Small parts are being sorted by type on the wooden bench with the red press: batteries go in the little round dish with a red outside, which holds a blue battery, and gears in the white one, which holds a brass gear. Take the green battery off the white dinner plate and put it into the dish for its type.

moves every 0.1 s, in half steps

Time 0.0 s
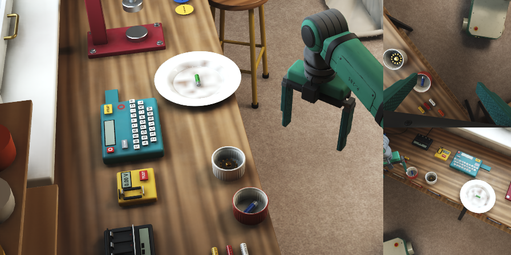C544 R559749501500600500580500439128e609695420

R500500500500500500493
R493504512503498500500e494488505
R483508532504494498489e482472517
R471514554506490499500e466478532
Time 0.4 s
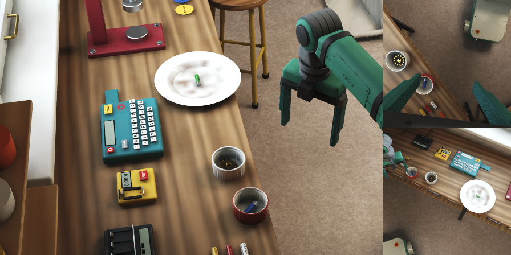C544 R556750506501600502581501442113e607692421

R458520574507488500493
R453524585510486500500
R452526589511486499493
R452526589510486500500
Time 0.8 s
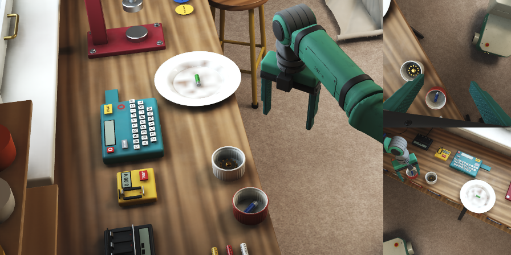C544 R546756524502600509587503451099e595694433

R452528589510486500492
R452528589510486500500
R452526589510486500493
R452526589510486500500
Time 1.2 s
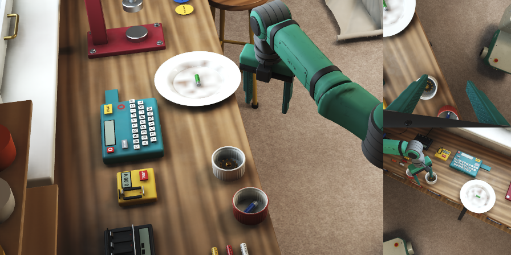C544 R535762544501599516592505461084e584699447

R452528589510486500492
R452530589510486500500
R452528589510486500493
R452528589512486501500
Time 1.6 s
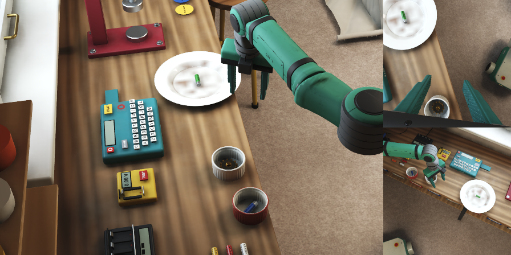C544 R525768564501597523596506471069e575704463

R452530589512486501493
R451532586510486500500
R453532587510486500492e480534575
R453532587510484500500
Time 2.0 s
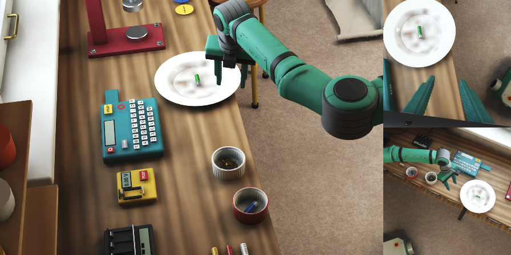C544 R515775583499595530598506482054e570710480

R452534589512484501493
R453536587512486501500
R454536586510486500493
R454538586510486500500
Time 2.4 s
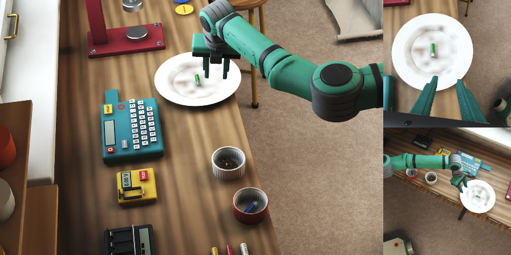C544 R506783601497593536600506492040e568716499

R454542586509486502500
R458546581509484502500
R462550579512484501500
R468548564510486500500
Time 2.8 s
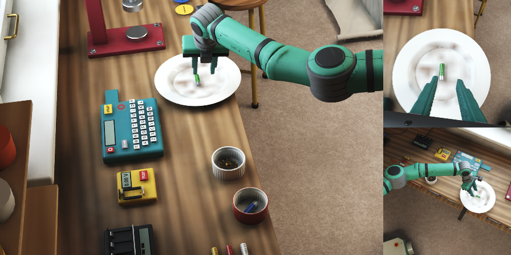C544 R496794621494590542600505505040e570721521

R480544545507490500500
R487528523506492502500
R494512508
hold
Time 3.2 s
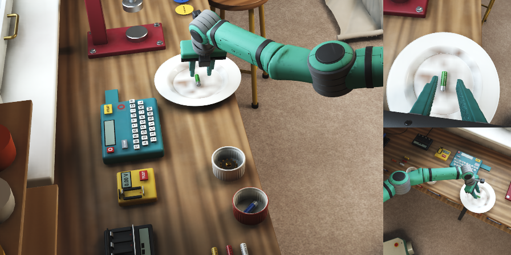C544 R494799625491589545599505510040e572724529

hold
hold
hold
R492518504500500500484
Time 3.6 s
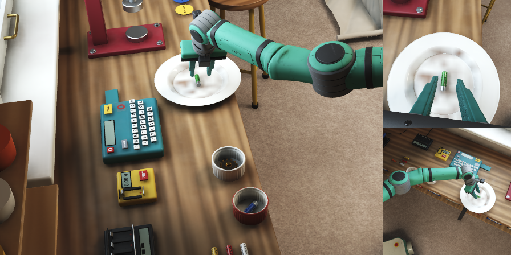C544 R494800625491589545599505510039e572724529

R485536506
R489538511
R494528511
R500516507
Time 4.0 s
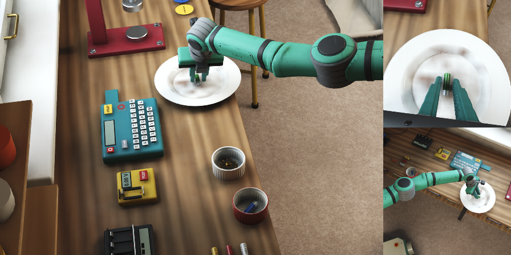C544 R492807627491589545599505509024e575726539

hold
hold
hold
R500500500500500500495
hold
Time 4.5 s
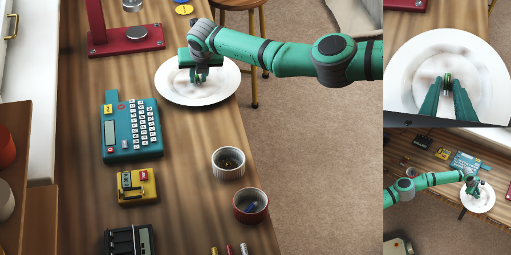C544 R492807627491589545599505510019e576726540

R500500500500500500495
R500500500
R500500500500500500495
hold
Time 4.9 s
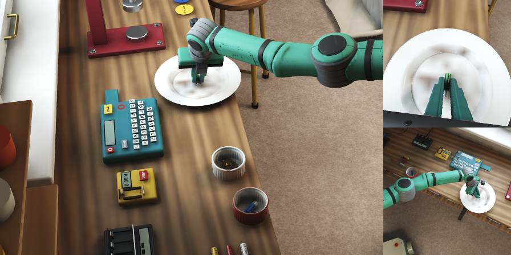C544 R492807628491589545599505510013e576726540

hold
hold
R502488494499502502500
R505470481496506502500
R509456456494512501500
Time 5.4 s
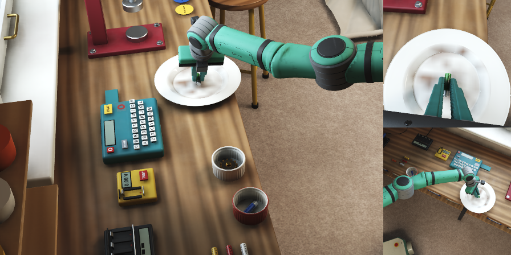C544 R492804626491589544599506508013e574725535

R519452429493516500500
R525454408493516500500
R527464400493516500500
R528472395491518498500
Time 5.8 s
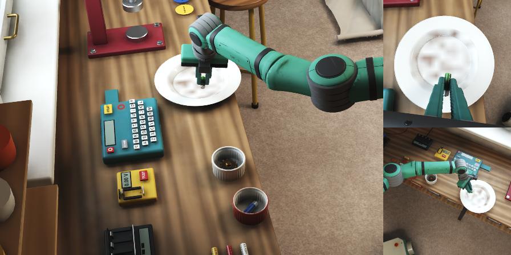C544 R497795608494592540600508496013e569722511

R529476394491518498500
R528480395491518498500
R528484395490516500500
R529486394490516500500
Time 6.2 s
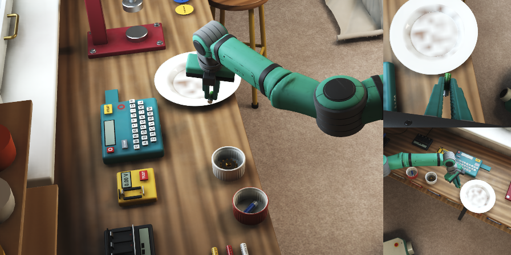C544 R503791585498594534598508483013e570719489

R529488394491518498500e516496417
R529488394491518498500e520498422
R527490392490516500500
R527492392490516500500
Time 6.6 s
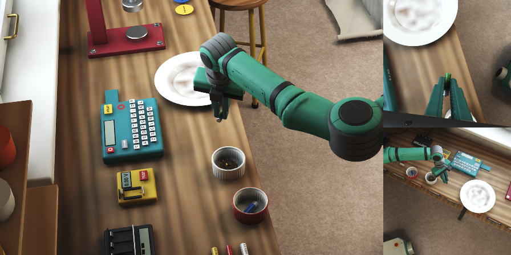C544 R509788561501596527595507470013e574718471

R527494392491518498500
R529496394491518498500
R528498395492516501500
R528498395492516501500
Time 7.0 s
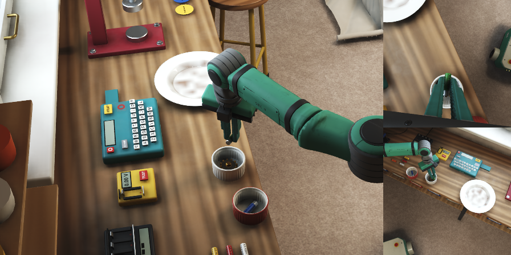C544 R515787538504598521590506457013e581716454

R526498394490516500500
R528502395490516500500
R529504394490516500500
R528508395492516501500
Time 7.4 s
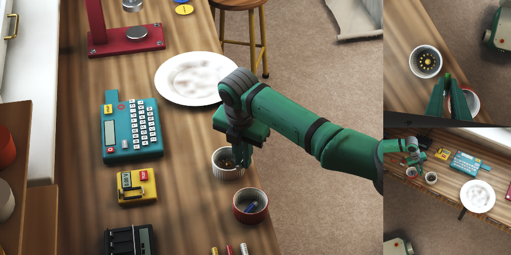C544 R521788514505599514584503446013e590713440

R526510397492518501500
R523514411491516498500
R518518438493512500500
R510518465494508501500
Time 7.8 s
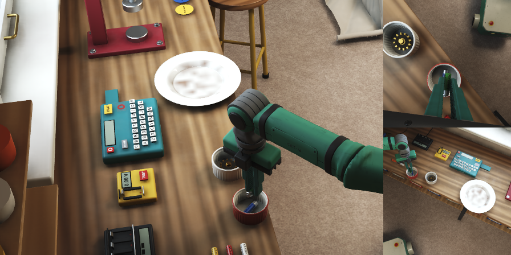C544 R526791496505600508577501437013e598712430

R505508484
R500502497
hold
hold
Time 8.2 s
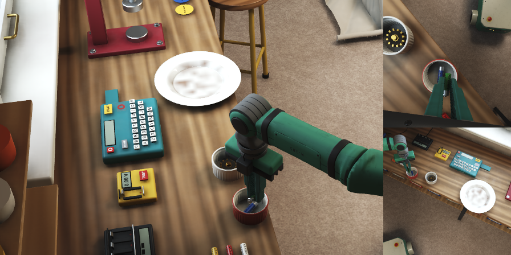C544 R526792494505600506576500435013e599712429

R499518504e500518503
R500538507
R501548506499498502500
R502546501
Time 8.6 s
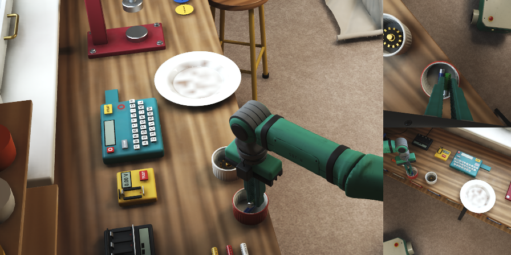C544 R527799495505600506577500436013e598717430

R500538500499500502500
R498526499499500502500
R500512500
hold
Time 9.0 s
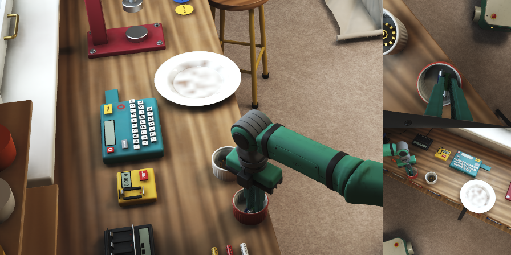C544 R526805495504600506577500436013e599720431

hold
R500502500500500500510
R500502500500500500504
R500490500
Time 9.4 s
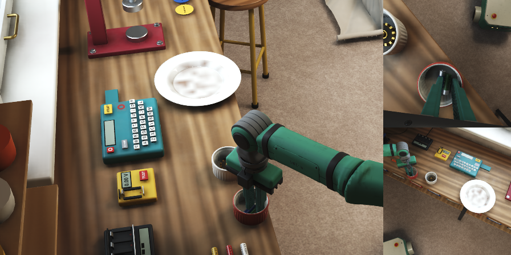C544 R526805495504600506577500436017e599720431

R500468500
R500442500
R500420500
R500406500
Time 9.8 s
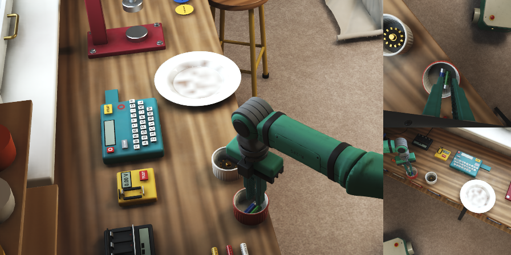C544 R526793495504600505577501436017e599713430

R500402500
R500412500500500497540
R500432500501500498540e497470500
R500458500500500500540
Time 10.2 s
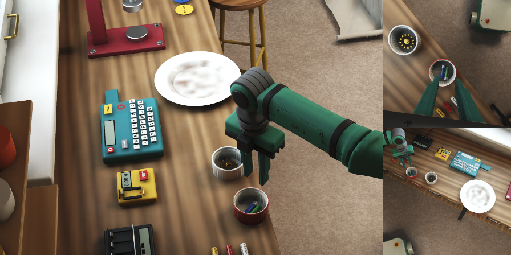C544 R526775495504600506577500436049e598703429

R501484498500500500540
R500496500500500500540
R500500500500500500540
R500500500500500500530
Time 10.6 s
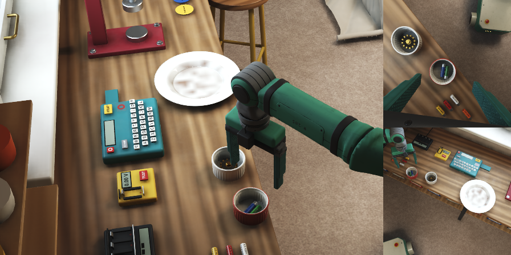C544 R527772495504600505577500436126e598702429

hold
hold
hold
hold
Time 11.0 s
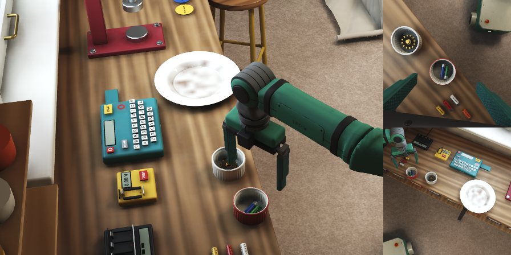C544 R527772495504600506577500436128e598702429

hold
hold
hold
hold
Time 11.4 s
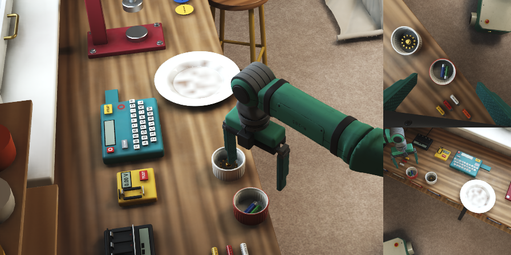C544 R527772495504600506577500436128e598702429

done
